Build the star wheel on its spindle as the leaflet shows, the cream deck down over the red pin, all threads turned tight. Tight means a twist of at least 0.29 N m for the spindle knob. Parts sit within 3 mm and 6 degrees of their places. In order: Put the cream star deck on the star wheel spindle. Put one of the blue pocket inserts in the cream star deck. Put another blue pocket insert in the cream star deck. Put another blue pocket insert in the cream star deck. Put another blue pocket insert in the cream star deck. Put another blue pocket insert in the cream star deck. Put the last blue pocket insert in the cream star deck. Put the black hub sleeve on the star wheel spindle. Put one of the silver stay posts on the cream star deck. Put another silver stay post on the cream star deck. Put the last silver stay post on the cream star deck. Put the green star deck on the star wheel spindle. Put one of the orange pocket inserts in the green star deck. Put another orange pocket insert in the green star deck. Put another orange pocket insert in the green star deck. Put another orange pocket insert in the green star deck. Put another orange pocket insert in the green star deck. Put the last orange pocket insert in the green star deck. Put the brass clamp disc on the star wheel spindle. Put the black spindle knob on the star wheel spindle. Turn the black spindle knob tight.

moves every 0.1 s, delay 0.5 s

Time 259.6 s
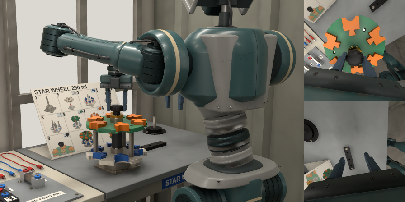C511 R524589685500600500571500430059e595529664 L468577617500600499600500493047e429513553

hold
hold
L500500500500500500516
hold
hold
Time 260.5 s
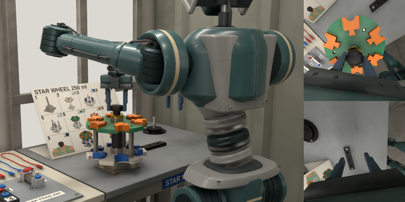C511 R524589686500600500571500430059e595529664 L468577617500600499600500493052e429513553

L499487501
L502480496
L508474487
L513471480
L516472475
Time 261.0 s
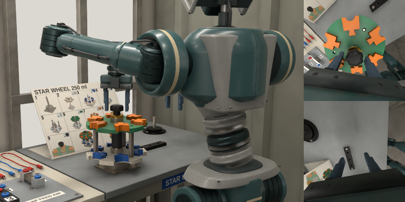C511 R524589686500600500571500430059e595529664 L467577617500600499600500493063e429512553

L516476474
L514482478e500488489
L510487485
L505493492
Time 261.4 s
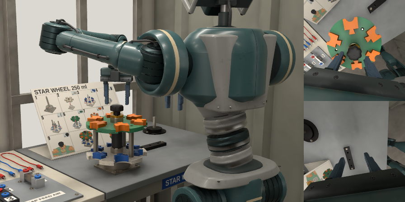C511 R524589686500600500571500430059e595529664 L469568614500600500600500491063e428508550

hold
L500500500
hold
hold
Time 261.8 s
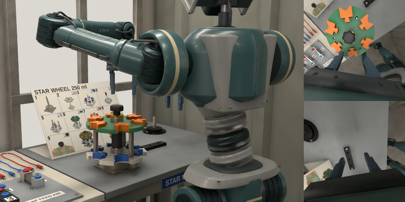C511 R524589686500600500571500430059e595529664 L476559604500600501600500491063e428503545

hold
L500500500
hold
hold
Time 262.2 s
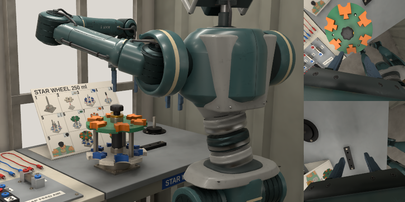C511 R524589686500600500571500430059e595529664 L476557603500600500600500491063e428503545

hold
hold
hold
hold
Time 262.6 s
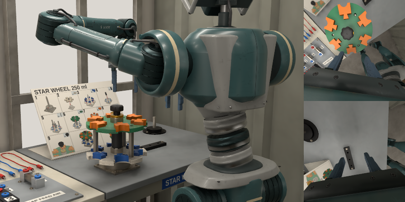C511 R524589686500600500571500430059e595529664 L476557603500600500600500491063e428503545

hold
hold
hold
hold
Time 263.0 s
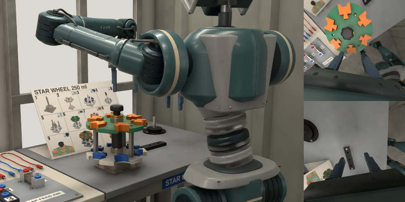C511 R524589686500600500571500430059e595529664 L476557603500600500600500491063e428503545

done
